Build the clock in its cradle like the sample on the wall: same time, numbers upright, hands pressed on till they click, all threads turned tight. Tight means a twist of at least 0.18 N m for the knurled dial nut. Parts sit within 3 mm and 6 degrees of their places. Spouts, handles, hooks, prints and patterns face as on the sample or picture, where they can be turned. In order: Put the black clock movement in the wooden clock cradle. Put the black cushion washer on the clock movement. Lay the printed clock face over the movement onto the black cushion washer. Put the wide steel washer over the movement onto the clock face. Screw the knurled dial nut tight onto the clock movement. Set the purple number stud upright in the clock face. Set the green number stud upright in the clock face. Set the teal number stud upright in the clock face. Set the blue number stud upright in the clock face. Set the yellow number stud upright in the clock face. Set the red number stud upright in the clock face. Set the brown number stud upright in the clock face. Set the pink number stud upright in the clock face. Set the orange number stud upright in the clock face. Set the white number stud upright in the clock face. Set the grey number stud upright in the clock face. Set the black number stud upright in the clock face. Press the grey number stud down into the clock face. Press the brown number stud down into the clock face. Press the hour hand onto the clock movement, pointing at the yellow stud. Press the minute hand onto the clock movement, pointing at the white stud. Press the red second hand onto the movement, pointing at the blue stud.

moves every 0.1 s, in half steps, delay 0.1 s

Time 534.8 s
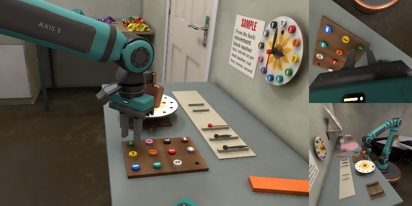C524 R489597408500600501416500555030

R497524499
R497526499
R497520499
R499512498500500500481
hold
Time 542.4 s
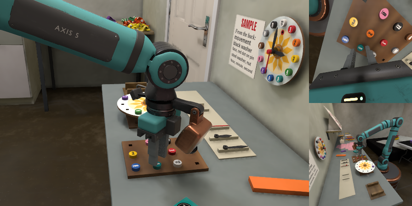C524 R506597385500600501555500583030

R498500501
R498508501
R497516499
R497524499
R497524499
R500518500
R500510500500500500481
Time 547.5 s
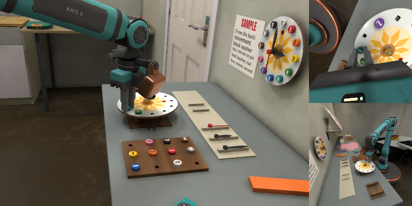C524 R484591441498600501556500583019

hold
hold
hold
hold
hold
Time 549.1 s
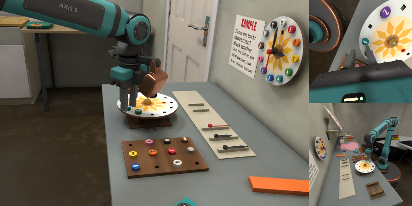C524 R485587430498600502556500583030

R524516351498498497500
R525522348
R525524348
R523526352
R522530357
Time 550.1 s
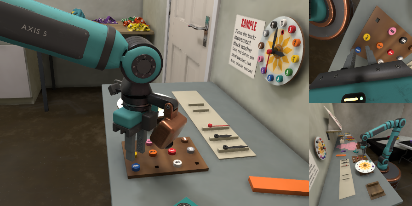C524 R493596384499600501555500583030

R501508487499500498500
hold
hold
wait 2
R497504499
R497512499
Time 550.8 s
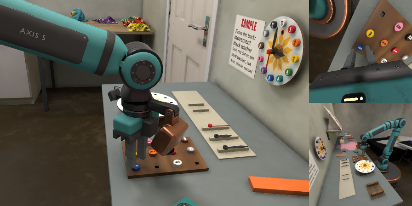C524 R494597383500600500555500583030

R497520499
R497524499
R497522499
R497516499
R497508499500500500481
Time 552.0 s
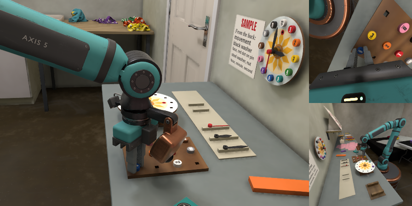C524 R493601383500600500555500583019

R494452523
R487438549
R480438585
R474446613
R468458634
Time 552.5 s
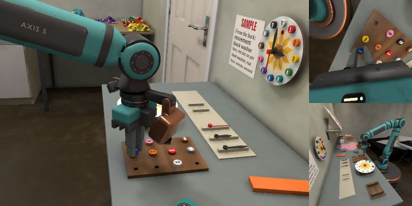C524 R492592392500600500555500583019

R466466645
R464472649
R463474651503502501500
R463478651
R463480651
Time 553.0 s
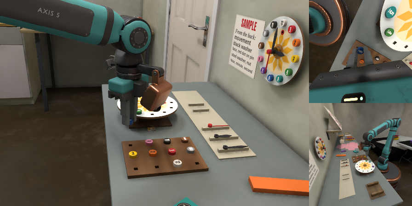C524 R486587419501600500556500583019

R465484649
R466488643
R471500628
R473510607
R481518576
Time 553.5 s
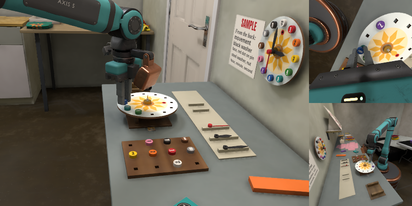C524 R480585444500600500556500583019

R486520548
R494516523
R497510509501500502500
hold
hold
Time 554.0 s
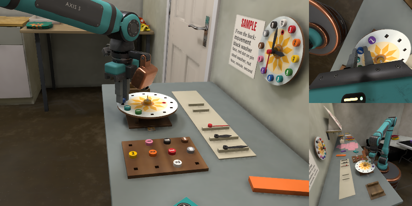C524 R479588451500600501556500583019

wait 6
R498500497
R498502497501500502500
R498506497
R500508500
R502512503
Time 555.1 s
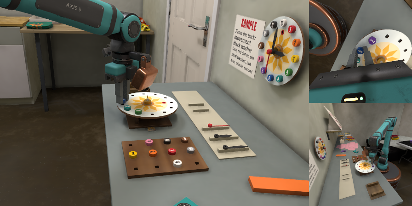C524 R479589451499600501556500583019

R504514507
R504516507
R504518507
R503520505
R502518503
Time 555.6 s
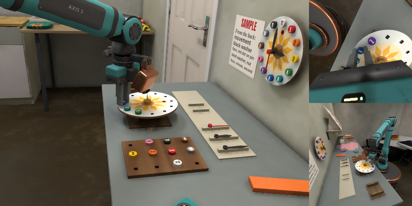C524 R479591451498600500556501583019

R500508500
R499502498
R498496497
R497492495
hold
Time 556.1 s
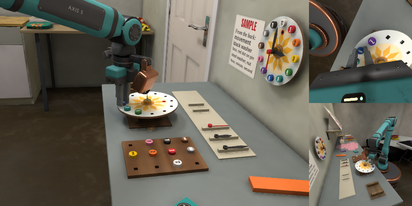C524 R479591451498600501556500583019

hold
hold
hold
hold
R499498498500500500511
hold
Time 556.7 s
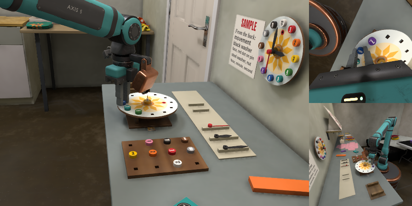C524 R479590451499600501556500583019

hold
hold
R499492496
R500480493
R505472475
R510466447
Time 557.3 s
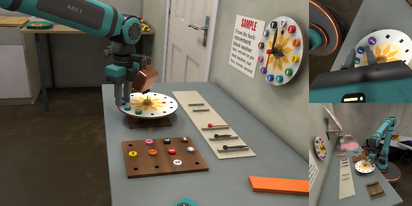C524 R479589450499600501556500583030

R517474411
R523486381
R528500363499500498500
R530510355
R530518352
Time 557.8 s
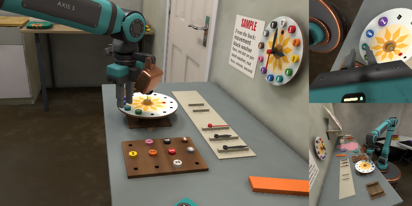C524 R483586433499600501556500583030

R532524351
R530528355499498498500
R528532363
R523534381
R518538404
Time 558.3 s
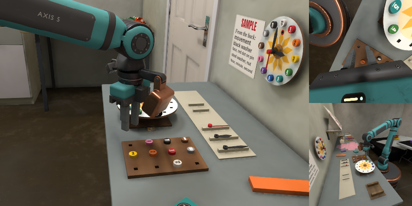C524 R489591407499600502555499583030

R512536432
R507528457
R505518478
hold
R499504496499500498500
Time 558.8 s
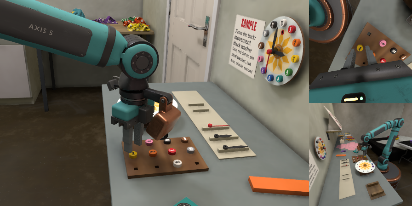C524 R491597396499600501555499583030

hold
hold
hold
R497502499
R497512499
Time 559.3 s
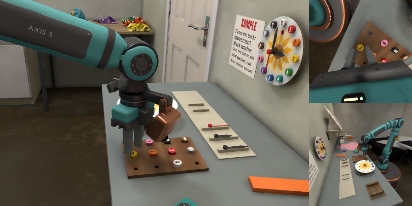C524 R491597395500600501555499584030

R497520499
R498526501
R498522501
hold
R497508499500500500481
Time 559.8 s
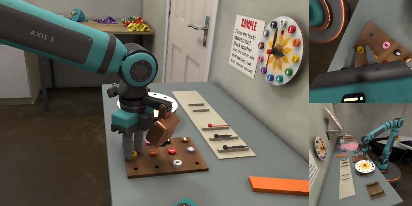C524 R491601396500600501555499583030

hold
hold
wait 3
R499486498
R499474503500504500500
R506456520500526500500
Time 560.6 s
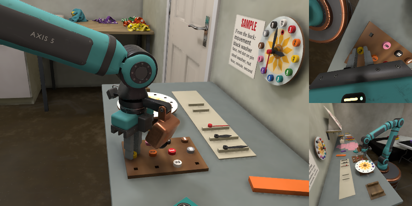C524 R491600396500600501555499583019

R512446543500550500500
R520446567500576500500
R522452582500594500500
R524460591501606501500
R526466595502610501500
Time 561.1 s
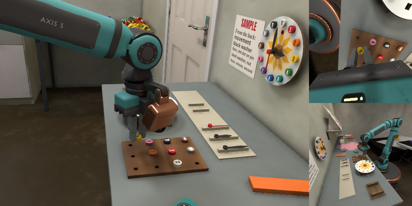C524 R494592406500600500586500552019

R528472596502612501500
R529474597502612501500
R527478594502610501500
R526482591502608500500
R522488581502596500500
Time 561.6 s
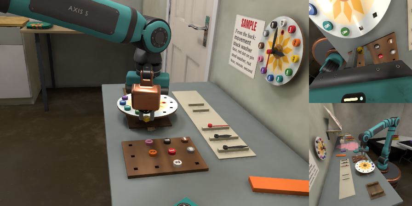C524 R500587424500600501599500483019

R520496570502582500500
R513504550502560499500
R508508534502542499500
R505508518
hold
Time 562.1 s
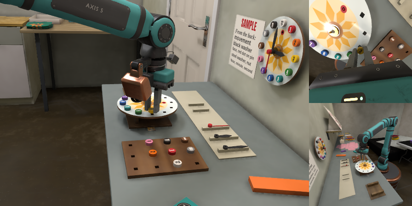C524 R503588434501600501584500446019

hold
R498498501500502500500
hold
hold
R499498498
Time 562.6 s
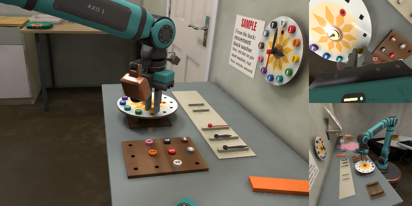C524 R503588435501600501583500444019

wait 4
R499498498
hold
hold
hold
R499498498
hold
hold
R499500498
hold
R500504500502498499500
R500506500
R498508501
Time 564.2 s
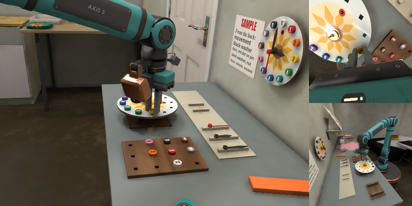C524 R503589434501600501583500445019

R494510502
R491514504
R489516505
R491518504
R491520504
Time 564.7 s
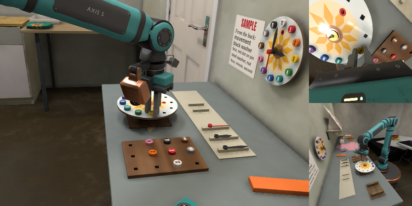C524 R502591435502600501583499445019

R492516503
R497508499
R499502498499500503500
R501496497
R501494497
R501494497
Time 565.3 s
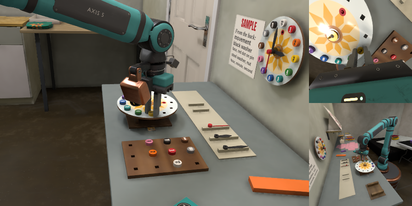C524 R503591435501600501583499445019

hold
hold
hold
R499498498500500500511
hold
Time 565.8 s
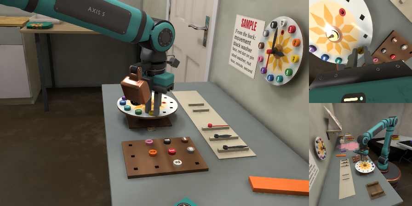C524 R503590435501600501583500445019

hold
hold
R499496498
R499486496
R503476486
R516474458
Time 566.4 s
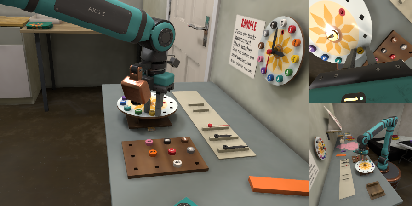C524 R503589434501600501583500445030

R529480424
R542498393
R549514372498500501500
R552528368
R549536372
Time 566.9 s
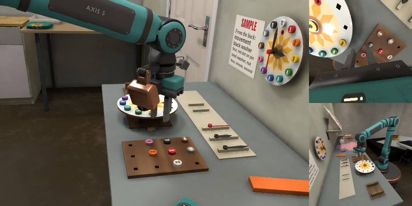C524 R510589417500600501583500445030

R541542391
R532542414
R520536444
R511526466
hold
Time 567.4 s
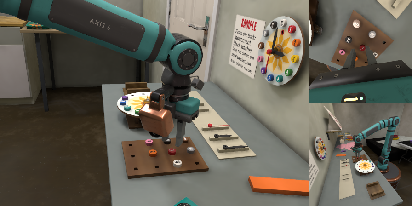C524 R516596401500600501584500445030

hold
hold
R499500498
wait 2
R498504501
R498512501
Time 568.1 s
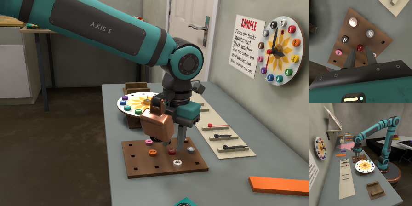C524 R516597400500600500583500445030

R498520501
R498526501
R497522499
hold
R499506498500500500481
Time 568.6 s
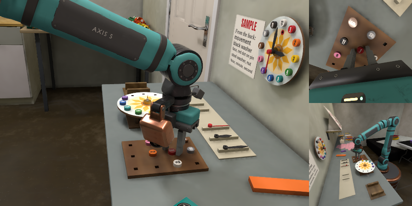C524 R516601401500600500583500445030

hold
hold
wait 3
R498488501
R498474504
R499454524
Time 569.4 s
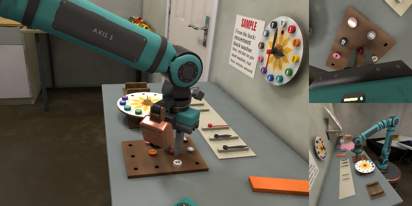C524 R516601401500600500583500445019

R500440550
R501438588
R504444618
R502454638
R503464646
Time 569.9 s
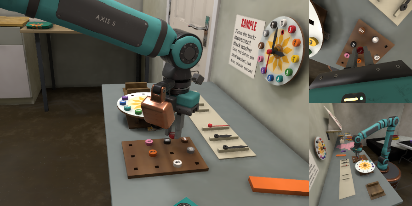C524 R517591413501600500583499445019

R502470648
R501476643
R501484629
R502494609
R501504578
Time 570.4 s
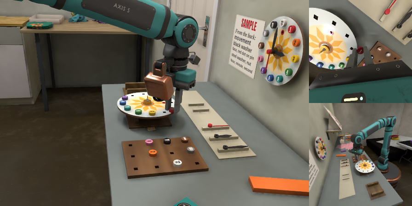C524 R518587439500600500583499445019

R501510552
R499510527
hold
hold
hold
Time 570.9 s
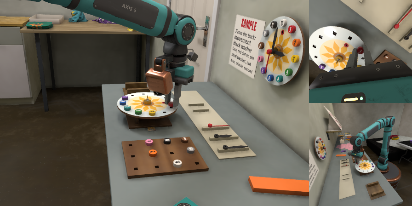C524 R518588448500600500583500445019

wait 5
R499498498502502499500
R501500497
R501502497503502498500
R501504497
R497508499
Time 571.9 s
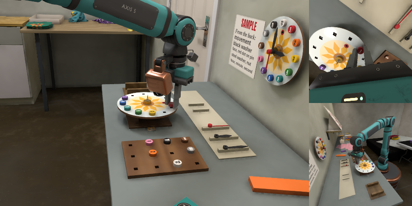C524 R518589448501600501583500444019

R494512502
R491514504
R491518504
R491518504
R489520502
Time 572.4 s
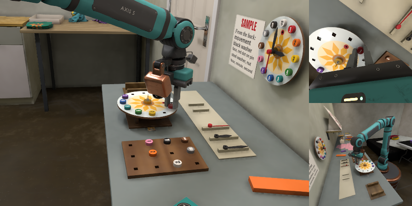C524 R518591448502600502583499444019

R493516500
R496508498
R498502497
R499496496
R501494497
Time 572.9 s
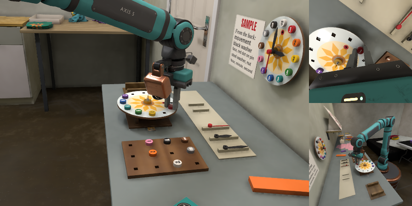C524 R518591448502600502583499444019

hold
hold
hold
hold
R499498498500500500511
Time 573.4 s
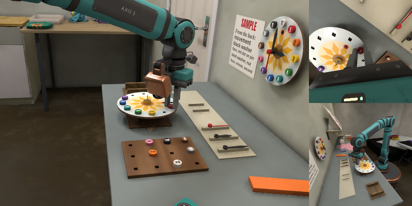C524 R518590448501600502583500444019

hold
hold
hold
R499494498
R499486496
R502476489
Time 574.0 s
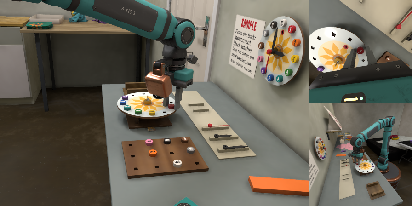C524 R518590448501600502583500444030

R509472463
R516478431
R526496398498498501500
R530514376
R532530372
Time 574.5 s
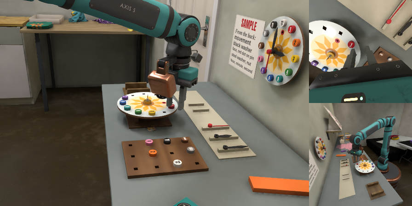C524 R521588436501600502583500445030

R530540379
R525542397
R519540420
R512532446497500499500
R506522470
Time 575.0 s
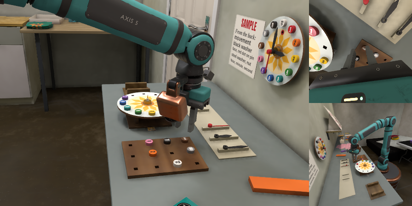C524 R526595418500600501583501445030

R502512484
hold
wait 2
R499500498
R499508498
R499518498
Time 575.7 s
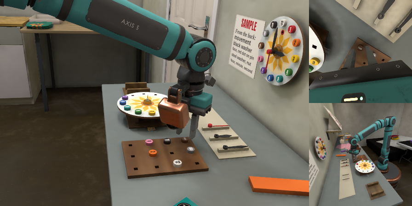C524 R527597416500600500583500445030

R497524499
R497526499
hold
R498510501500500500481
hold
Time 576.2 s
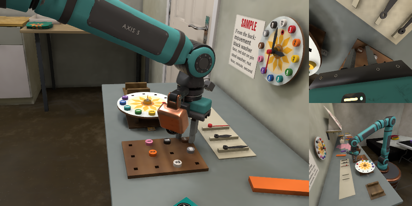C524 R526601416500600500583500445030

hold
R499500498
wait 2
R499488498
R497472502500498500500
R487448520500484500500
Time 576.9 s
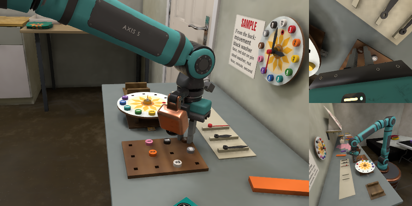C524 R527601416500600500583500445019

R474430544500466500500
R458424575500442500500
R445428599502422499500
R433440618502408499500
R428448629502402499500
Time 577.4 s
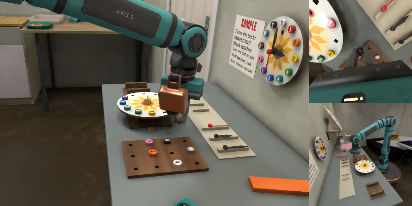C524 R520588429501600500597499477019

R425456633502398500500
R426458635502396500500
R425462634502396500500
R424468636502396500500
R425480634502398501500
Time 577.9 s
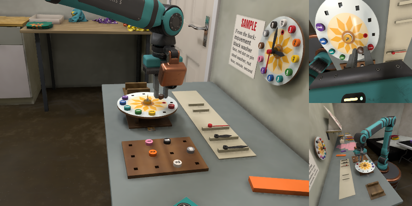C524 R506581453501600501591499541019

R427498627502402501500
R441522607502416501500
R454542581502436501500
R471546551501460501500
R483540527500478500500
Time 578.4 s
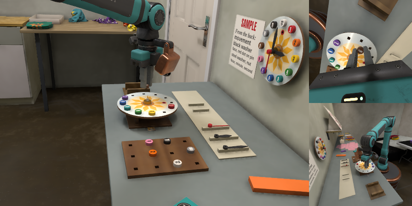C524 R496584473500600501559500581019

R493526510
hold
hold
hold
hold
